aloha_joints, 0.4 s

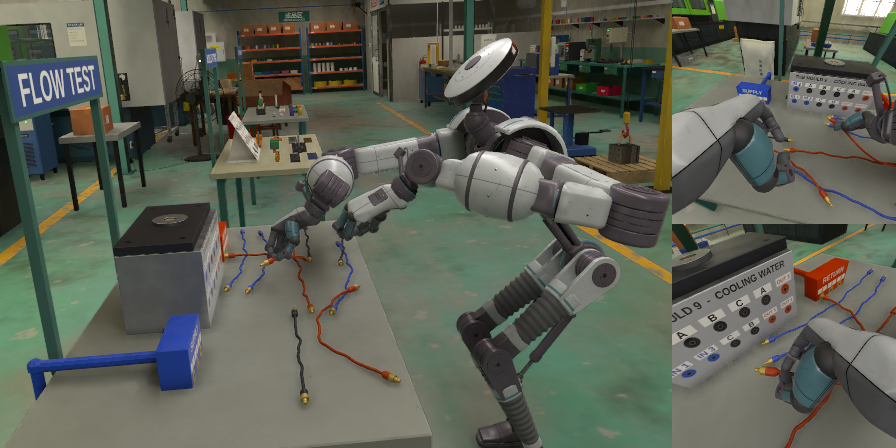R joints 117 9 -86 95 -138 93 -28, 799 222 89, 35 51 -78, 60 -77 -23, 0, tips 25 46 134, 28 65 136, 9 56 79. L joints 146 100 -100 132 -104 56 -106, 596 399 203, 23 -51 -83, -91 -42 1, 10, tips 24 -37 133, 26 -79 136, 8 -55 92. Torso joints 312. Base. Camera 756 1872 667, -7 -96 -28, -99 9 -5
[2.549, 1.743, -1.753, 2.312, -1.822, 0.971, -1.850, 0.08, 0.024, -0.037, 0.133, 0.026, -0.079, 0.136, 0.008, -0.055, 0.092, 2.040, 0.150, -1.502, 1.655, -2.402, 1.623, -0.493, 0.00, 0.025, 0.046, 0.134, 0.028, 0.065, 0.136, 0.009, 0.056, 0.079, 0.312, 0.000, 0.000, 0.000]

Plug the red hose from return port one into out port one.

[2.549, 1.742, -1.753, 2.312, -1.821, 0.972, -1.850, 0.08, 0.024, -0.037, 0.133, 0.026, -0.080, 0.136, 0.008, -0.055, 0.093, 2.056, 0.132, -1.511, 1.589, -2.336, 1.732, -0.213, 0.00, 0.026, 0.062, 0.125, 0.031, 0.050, 0.126, 0.009, 0.056, 0.079, 0.312, 0.000, 0.000, 0.000]
